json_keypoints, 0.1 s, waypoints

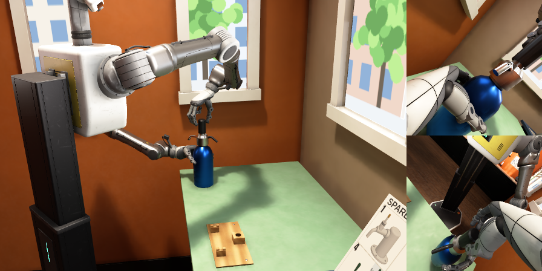R 585 -6 1077, 0 0 -100, -94 34 0, 44, tips 14 21 134, 26 81 135, 6 81 135, -11 44 72. L 589 -4 894, -8 -98 -17, -100 8 0, 89, tips 10 4 134, 25 -101 135, 7 -102 135, -11 -103 131. Base. Camera -555 -1196 1564, 66 68 -32, 71 -70 -3
{"right": {"points": [585.2, -5.9, 1196.5, 615.1, -16.4, 1076.4, 554.8, 5.4, 1076.6], "thumb": [13.7, 20.8, 133.7], "index": [25.9, 81.1, 135.0], "middle": [6.4, 81.1, 134.7], "ring": [-10.7, 43.8, 71.6]}, "left": {"points": [598.2, 114.2, 914.7, 534.6, 0.6, 894.3, 643.4, -7.9, 893.9], "thumb": [9.6, 4.1, 134.5], "index": [25.2, -100.7, 135.4], "middle": [6.5, -101.6, 135.5], "ring": [-11.2, -102.5, 131.5]}, "base": [0.0, 0.0, 0.000]}

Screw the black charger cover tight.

{"right": {"points": [585.3, -5.7, 1196.5, 614.1, -16.1, 1076.4, 555.8, 5.1, 1076.6], "thumb": [14.2, 23.3, 133.7], "index": [25.9, 79.1, 135.0], "middle": [6.4, 79.0, 134.7], "ring": [-10.7, 43.8, 71.7]}, "left": {"points": [597.9, 114.1, 913.3, 540.6, 0.4, 892.5, 634.9, -7.7, 892.2], "thumb": [12.1, -29.2, 136.4], "index": [23.0, -77.7, 135.4], "middle": [5.1, -90.6, 134.5], "ring": [-11.3, -96.9, 132.0]}, "base": [0.0, -0.1, 0.000]}
